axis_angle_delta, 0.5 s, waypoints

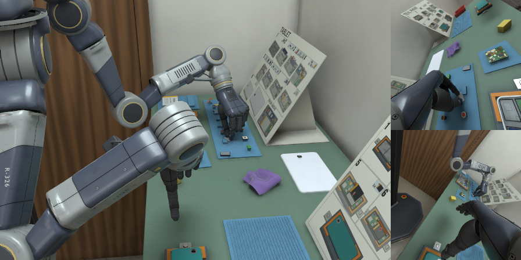R 318 -185 115, 0 9 -100, 3 100 9, 96, tips 15 -12 123, 21 106 124, 4 106 125, -13 107 122, -28 104 102. L 488 228 21, 0 0 -100, -42 91 0, 0, tips 14 -35 125, 16 -57 126, 7 -44 68, -10 -40 60, -21 -40 54. Base. Camera 324 -816 559, 5 90 -44, 100 -7 -3

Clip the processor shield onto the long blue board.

right position: 0.0 0.0 0.0; thumb: 0.0 0.0 0.0; index: 0.0 0.0 0.0; middle: 0.0 0.0 0.0; ring: 0.0 0.0 0.0
left position: -1.7 1.8 3.3; rotation: 0.02 0.02 -1.00 3.6; gripper: 0.0; thumb: 0.2 -2.2 -0.8; index: 0.3 2.0 -0.8; middle: 0.0 0.0 -0.5; ring: -0.1 -0.2 -0.4; little: 0.0 -0.1 -0.2
base: 0.0 0.0 0.0
